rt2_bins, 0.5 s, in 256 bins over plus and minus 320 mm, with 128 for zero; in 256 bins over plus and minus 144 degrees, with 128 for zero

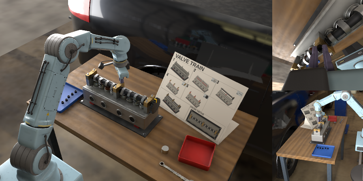R 627 23 194, 0 0 -100, -61 -80 0, 12. Base. Camera -224 -666 1030, 63 44 -64, 57 -82 0

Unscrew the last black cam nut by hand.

0 126 128 128 128 128 183 255 128 128 128
